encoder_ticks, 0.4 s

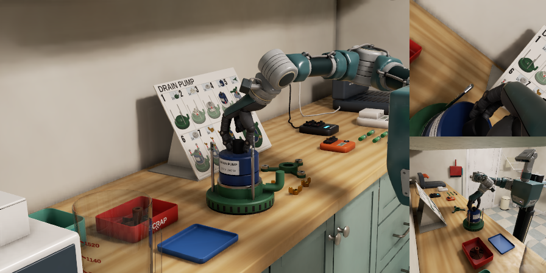R joints 99 33 -88 112 63 -87 79, 537 -11 150, 0 0 -100, 100 0 0, 28, tips 15 25 124, 23 68 125, 6 68 125, -10 43 56, -22 42 51. Torso joints 652. Camera -275 1090 523, 62 -74 -25, -77 -63 -3
3178,2424,1049,3324,2768,1058,2952,28,15,25,124,23,68,125,6,68,125,-10,43,56,-22,42,51,652

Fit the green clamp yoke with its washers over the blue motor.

3230,2440,1082,3304,2834,1034,2904,39,15,19,124,23,74,125,7,74,125,-10,41,63,-21,40,57,653
